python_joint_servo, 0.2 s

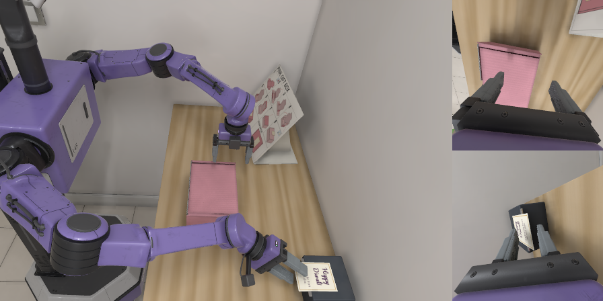R joints 104 44 55 77 -132 -45 3, 763 -361 84, 84 -24 -48, -50 -2 -86, 40. L joints 106 0 76 51 -34 -110 -5, 593 -13 142, 0 0 -100, 100 2 0, 94. Torso joints 629. Base. Camera 512 -731 840, 6 73 -68, 100 0 10
right.servo_j([1.809, 0.760, 0.963, 1.338, -2.306, -0.791, 0.044])
right.gripper.move(0.040)
left.servo_j([1.856, 0.007, 1.333, 0.889, -0.589, -1.914, -0.088])
left.gripper.move(0.094)
torso.move(0.629)
base.move(0.000, 0.000, 0.000)

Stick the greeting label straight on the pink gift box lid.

right.servo_j([1.806, 0.752, 0.962, 1.323, -2.305, -0.781, 0.039])
left.servo_j([1.855, 0.006, 1.333, 0.887, -0.588, -1.915, -0.089])
